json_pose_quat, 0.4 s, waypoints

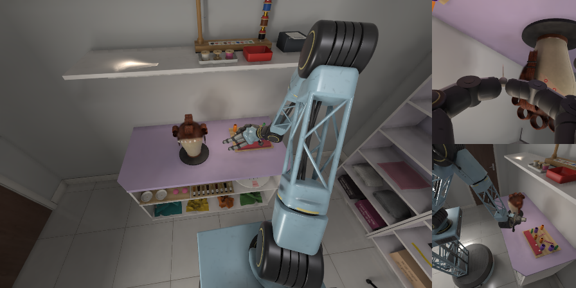R 717 -47 219, 62 52 -59, -72 68 -16, 4, tips 0 -15 158, 30 95 176, 0 12 161, -30 98 175. Base. Camera 17 191 938, 66 -10 -74, -15 -99 0
{"arm": {"position": [0.717, -0.047, 0.219], "rotation": [0.441, -0.386, 0.802, 0.114], "gripper": 0.004, "thumb": [0.000, -0.015, 0.158], "index": [0.030, 0.095, 0.176], "middle": [0.000, 0.012, 0.161], "ring": [-0.030, 0.098, 0.175]}, "base": [0.000, 0.000, 0.000]}

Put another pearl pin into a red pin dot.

{"arm": {"position": [0.662, 0.108, 0.236], "rotation": [0.637, -0.389, 0.646, 0.162], "gripper": 0.000, "thumb": [0.000, -0.009, 0.154], "middle": [0.000, 0.002, 0.154], "ring": [-0.030, 0.097, 0.176]}, "base": [0.000, 0.000, -0.001]}
